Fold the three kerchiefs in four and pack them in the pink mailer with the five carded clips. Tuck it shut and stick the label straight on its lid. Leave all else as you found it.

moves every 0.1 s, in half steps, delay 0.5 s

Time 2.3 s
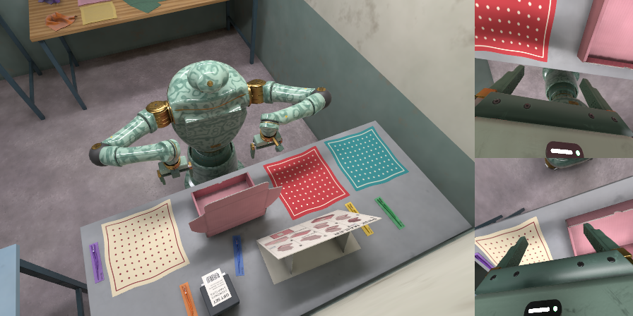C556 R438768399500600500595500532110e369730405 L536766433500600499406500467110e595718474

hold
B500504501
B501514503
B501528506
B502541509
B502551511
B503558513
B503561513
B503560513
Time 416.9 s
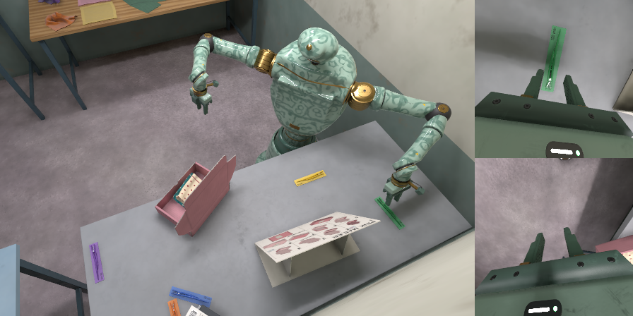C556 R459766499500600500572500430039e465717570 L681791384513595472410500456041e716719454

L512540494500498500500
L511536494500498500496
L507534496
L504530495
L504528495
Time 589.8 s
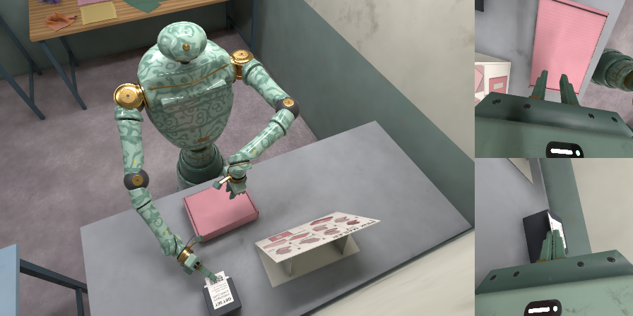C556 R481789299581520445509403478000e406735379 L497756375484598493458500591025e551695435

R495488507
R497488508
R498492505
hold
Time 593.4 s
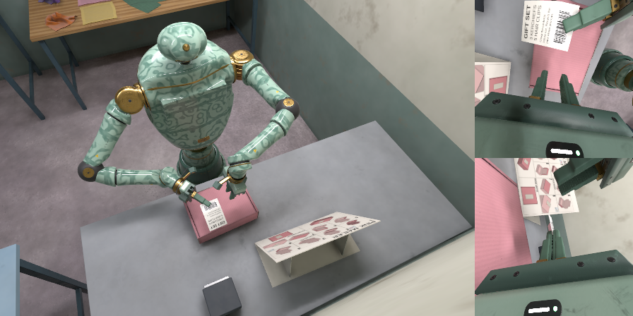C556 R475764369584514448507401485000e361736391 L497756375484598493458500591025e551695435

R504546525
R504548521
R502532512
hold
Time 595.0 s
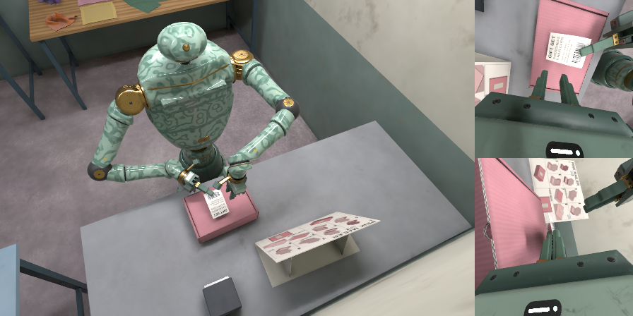C556 R476775383585514449507401485000e364745397 L497756375484598493458500591025e551695435

R501514497515500508500 L487524493503500496500
R497518504 L484526490503500496497
R495520507503500501500 L482528491502500495500
R496518509 L484530490
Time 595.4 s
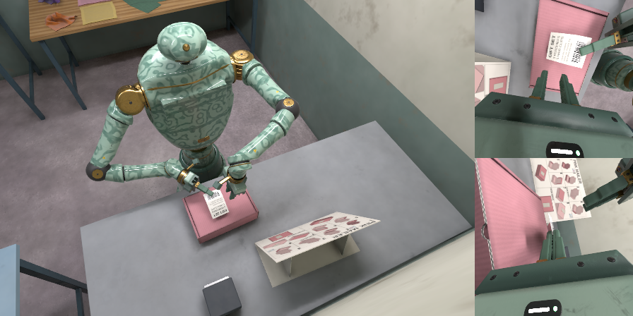C556 R476774382584520450510403478000e363742395 L497756375484598493458500591025e551695435

R496518509 L484532490500500496500
R497516511 L484532490502500495496
R497516508 L484530490502500495500
R497516506 L482528491502500495500
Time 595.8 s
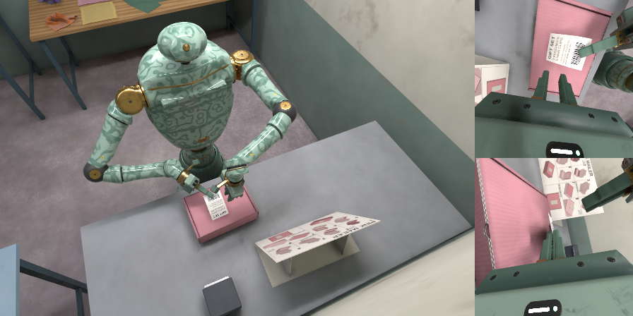C556 R476776381583531453516407467000e363740393 L495761374486599494458500591021e547697433

R497516506 L484530490
R498516505 L484530490503500496496
R499516503 L484530490502500495500
R499516503 L485528492502500495500
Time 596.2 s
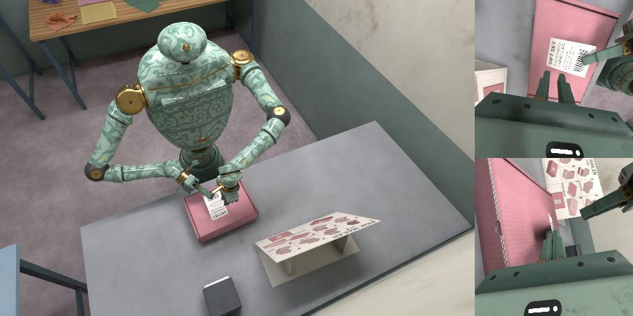C556 R475780383583531453516407467000e363742395 L491768371490599496458500591017e540702429

L491518496
hold
hold
hold
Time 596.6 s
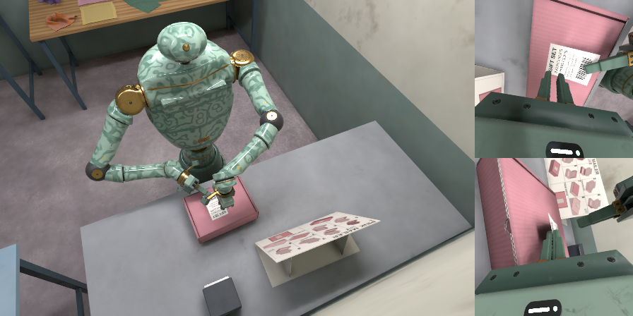C556 R474783384583531453516407467000e363743396 L488774370493600497458500591013e535705427

L492522497501500497500
L488542495502500495500
L487548497502500495500
L492538497502500495500
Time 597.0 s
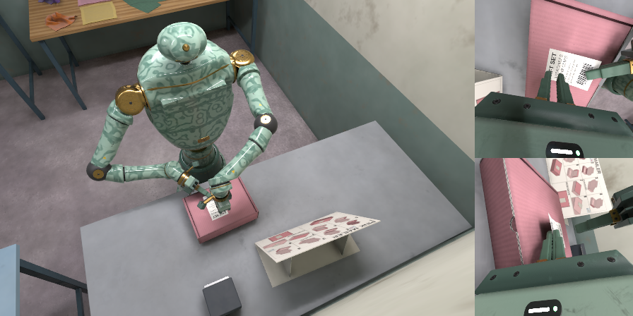C556 R474785384583531453516407466000e363744396 L486778368495600498458500591013e531707426

L496528500
R500500500 L500520500501500497500
L500514500
L500512500
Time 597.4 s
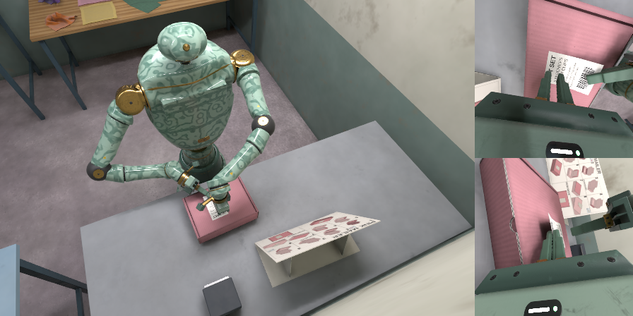C556 R474785384583531453516407466000e363744396 L485782368497600499458500591013e527710426

L500508500
L500506500
hold
hold
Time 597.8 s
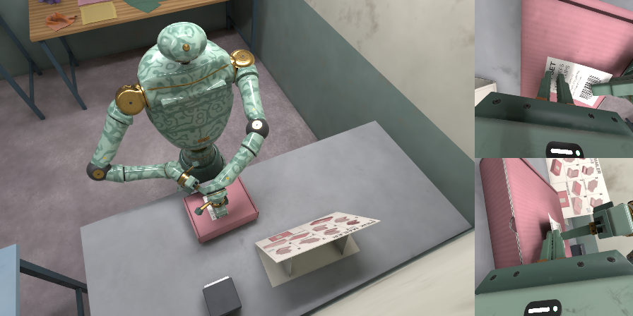C556 R474785384583531453516407466000e363744396 L484788368500600500458500591013e523713425

R500498500500500500507
hold
R501496497500500500505
R501494497
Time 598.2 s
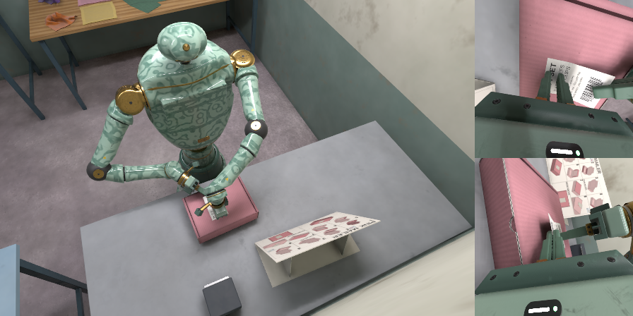C556 R474785384583531453516407467000e363744396 L484790368500600500458500591012e522714425

R501494497500500500505
R501494497
R499494498
R496494505
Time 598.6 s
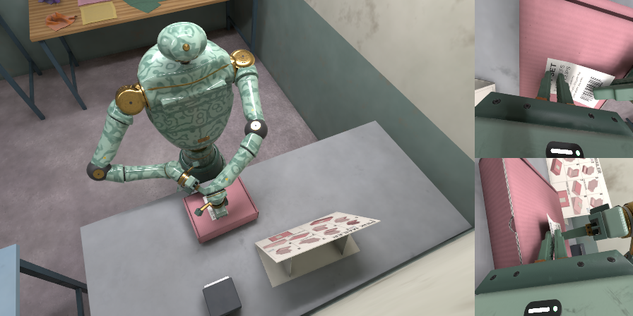C556 R474785384583531453516407467009e363744396 L484790368500600500458500591012e522714425

R490494512500500500504
R483496520
R476496524
R473494521
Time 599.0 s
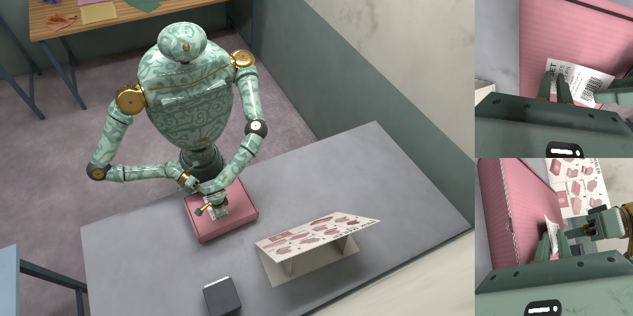C556 R475784384583531453516407467014e363743396 L484790368500600500458500591012e522714425

R470492516500500500508
R466486504
R458482492500500500507
R444472479
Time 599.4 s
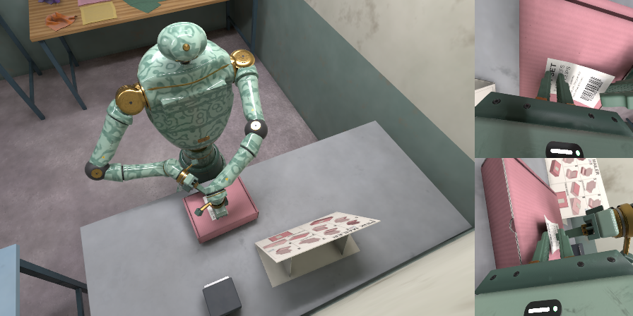C556 R472783387583531453516407467018e360743397 L484790368500600500458500591012e522714425

R431466470499500498509
R424466465
R424474465500500500509
R428480461
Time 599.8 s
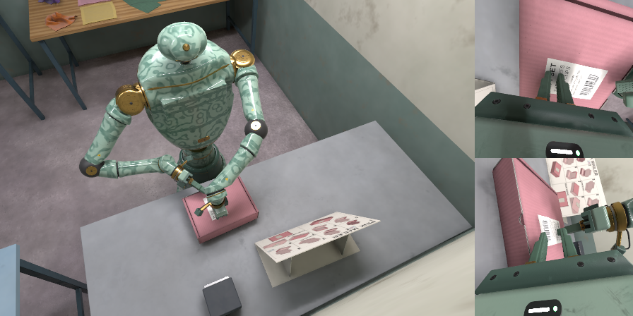C556 R465780389582531453516407467034e354738399 L484790368500600500458500591012e522714425

R431484454500500500510
R433488444
R436488436500500500509
R436490429
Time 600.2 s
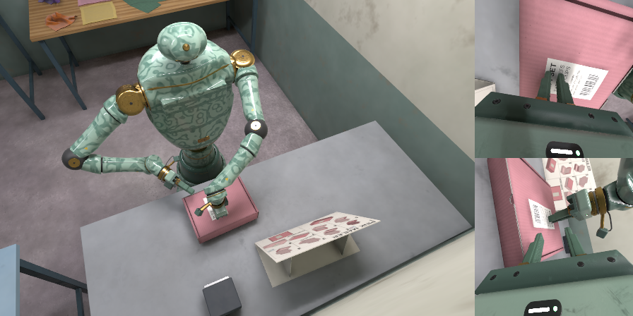C556 R453774384583531453516407467042e344727400 L484790368500600500458500591012e522714425

R438492424500500500510
R439496417
R444498418
R464498449
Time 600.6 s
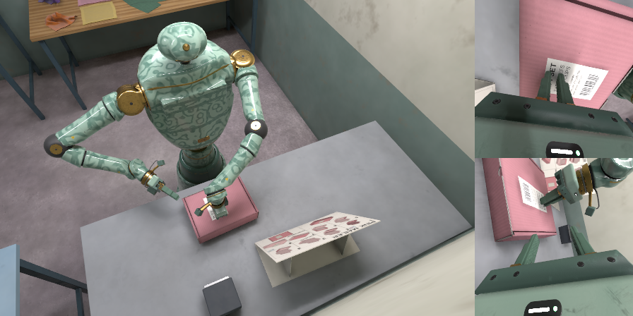C556 R436770374583531453516407467071e333708405 L484790368500600500458500591012e522714425

R485498481
hold
hold
hold
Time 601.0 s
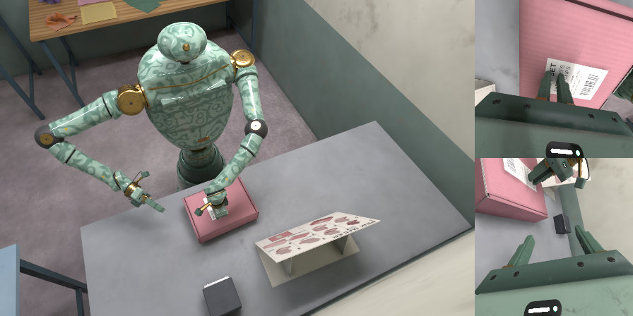C556 R423769358583531453516407467080e332702407 L484790368500600500458500591012e522714425

hold
R501502502
R503502501
hold
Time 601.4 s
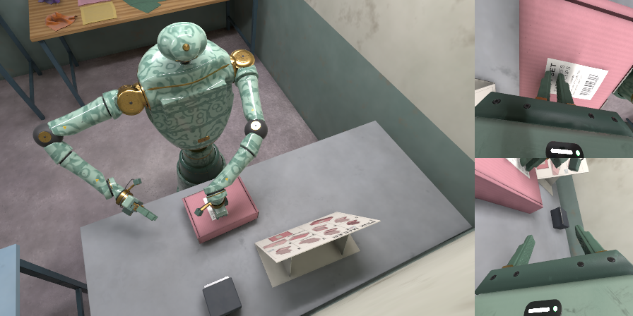C556 R420768353583531453516407467080e331701407 L484790368500600500458500591012e522714425

hold
hold
L499496503
L498488505
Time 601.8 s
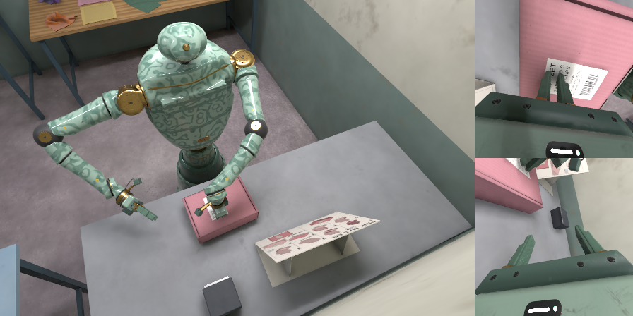C556 R420768354583531453516407467080e331702407 L484790368500600500458500591012e522714425

L495484512
L491484518e512480498
L489490526
L488498529
L486506530
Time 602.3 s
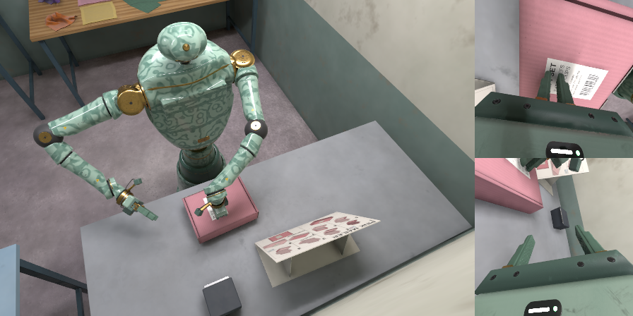C556 R420769353583531453516407467080e331702407 L484790368500600500458500591013e522714425

L487510527
L493512517
L498514505
L500512500
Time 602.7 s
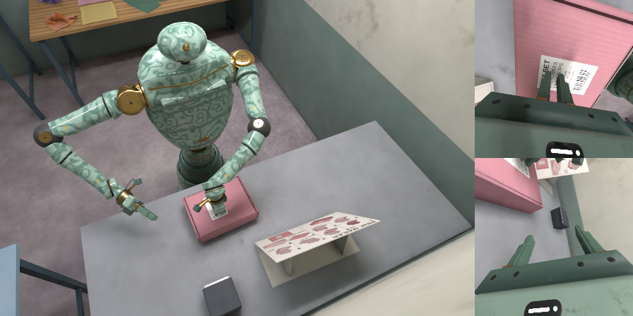C556 R420768353583531453516407467080e331702407 L482787371500600500458500591013e525711425

L500508500
L500504500
hold
hold
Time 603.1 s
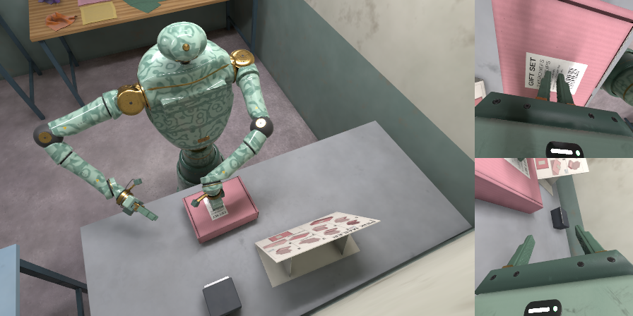C556 R420769353583531453516407467080e332702407 L480788376500600500458500591013e527711426

L499496503
L498488505
L495482512
L492484520
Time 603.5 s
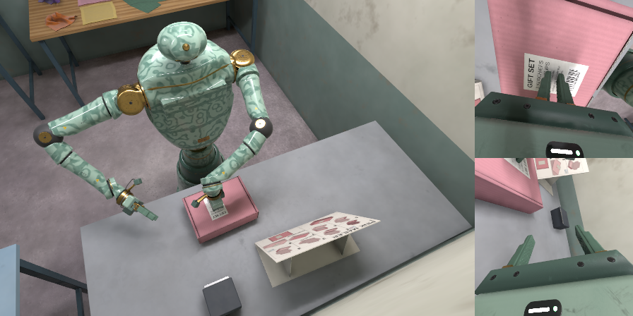C556 R420768353583531453516407467080e332702407 L480790376500600500458500591012e527712426

L489490526
L486498530
L486504530
L489510526
L493514517
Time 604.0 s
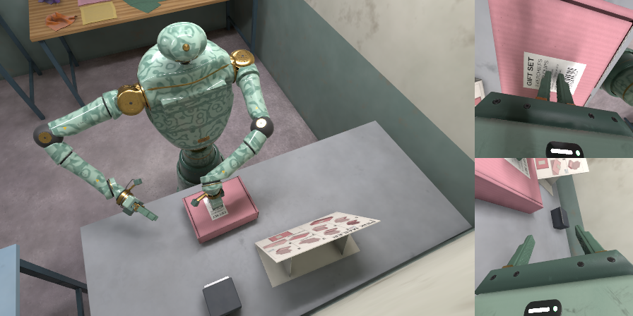C556 R420769353583531453516407467080e332702407 L479788377500600500458500591013e528711426

L497516506
L498512501
L500508500
L500506500
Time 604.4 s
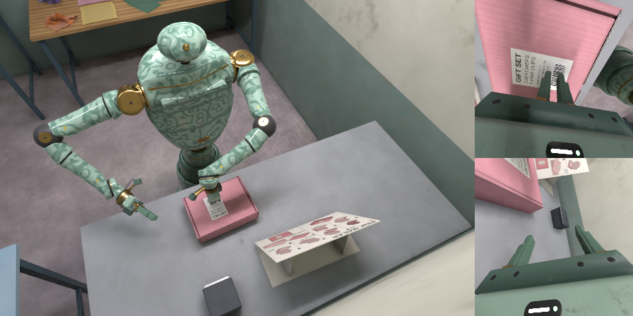C556 R420769353583531453516407467080e332702407 L477787383500600500458500591013e530710426

hold
hold
hold
hold
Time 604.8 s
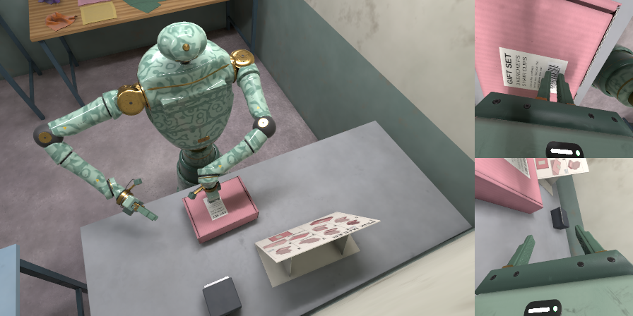C556 R420769353583531453516407467080e332702407 L476790385500600500458500591012e530711427

hold
hold
hold
hold
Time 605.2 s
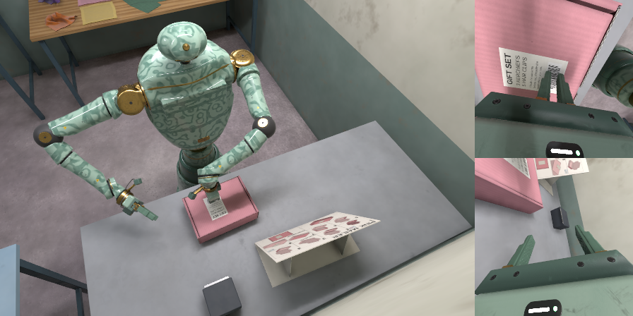C556 R420768353583531453516407467080e332702407 L476790385500600500458500591012e529711427

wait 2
L500488500500500500503
R500500500500500500505 L501468502500500500512
L504450503
R499500503500500500512 L509442504500500500521
L523432510
R500500500500500500512 L542424516502500499521
L557422523
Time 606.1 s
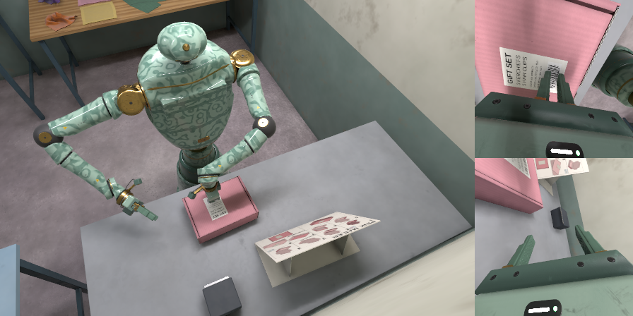C556 R420769353583531453516407467080e332702407 L476789385500600500458501591025e530711427

L566428527500500500510
L567442529
L567454529503500501509
L569462530
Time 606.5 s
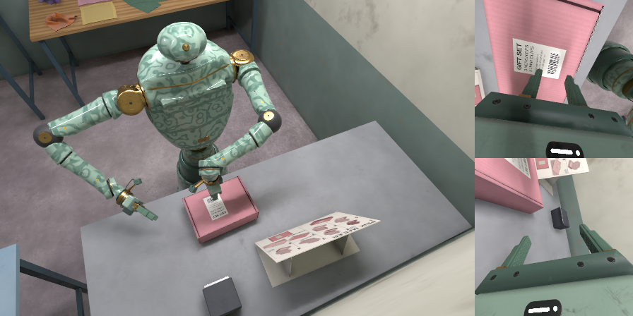C556 R420769354583531453516407467108e331702407 L479776386500600499458501591060e534703427

L574466529502500499508
L578470534
L583472534500500500508
L586476536
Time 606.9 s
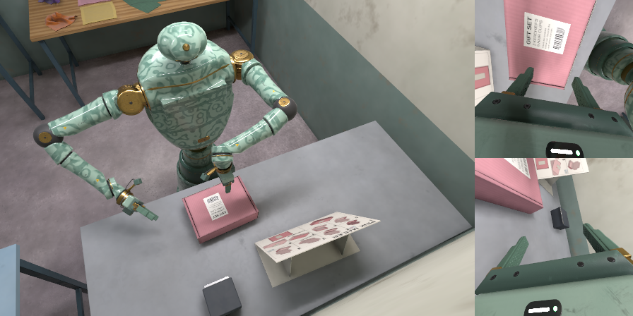C556 R420769353583531453516407467108e332702407 L494761393500600499458501591086e550691435

L589482537502500499508
L594488539
L589492537
L558496526
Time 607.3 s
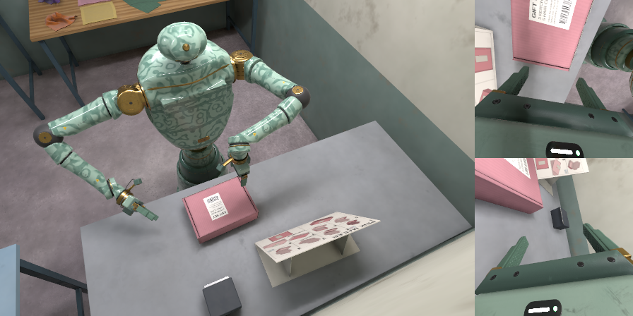C556 R420769353583531453516407467108e332702407 L507755398500600499458501591102e560687443

hold
hold
L499500498
hold
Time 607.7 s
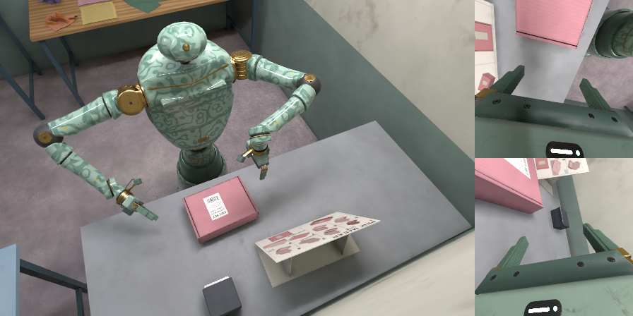C556 R420769353583531453516407467108e332702407 L528751407500600500458500591110e575686462

hold
hold
R498498501 L502500499
hold
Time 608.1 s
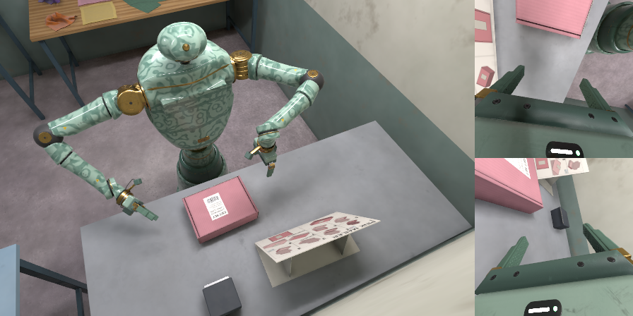C556 R420769353583531453516407467108e331702407 L531751408500600500458500591110e576686464

L501500502
hold
hold
L500500500
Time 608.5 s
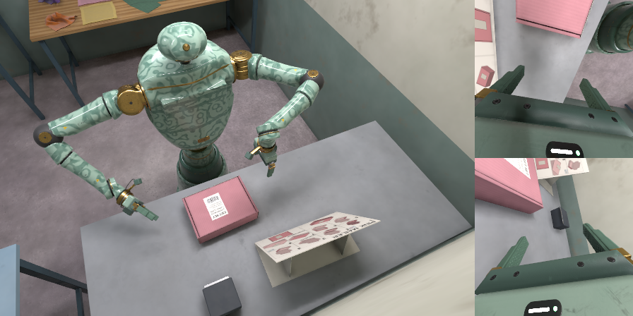C556 R420769353583531453516407467108e331702407 L531751408500600500458500591110e576686464

hold
hold
hold
hold
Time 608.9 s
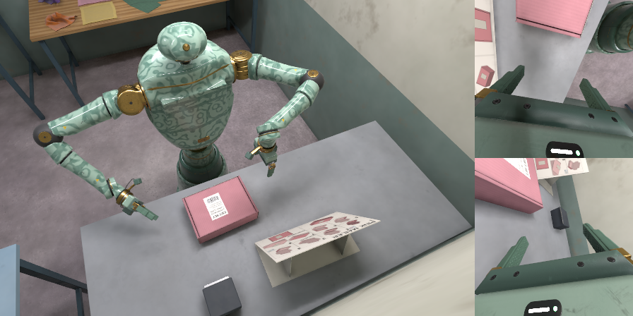C556 R420768354583531453516407467108e331701407 L532751408500600500458500591110e576686464

hold
hold
hold
hold
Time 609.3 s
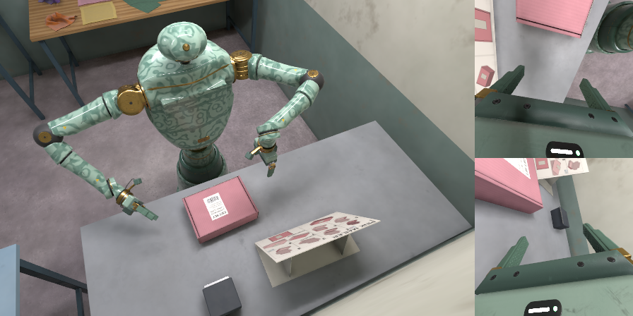C556 R420768354583531453516407467108e331701407 L532751408500600500458500591110e576686464

hold
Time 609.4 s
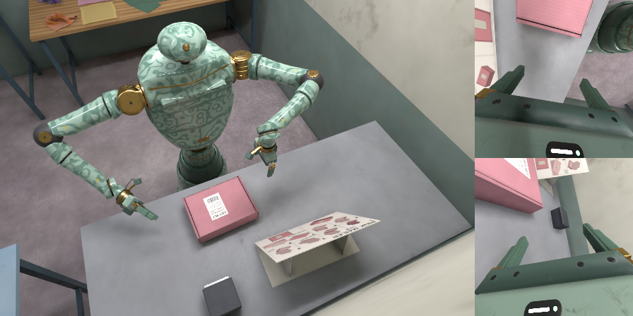C556 R420768354583531453516407467108e331701407 L532751408500600500458500591110e576686464

hold
hold
hold
hold
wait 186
done
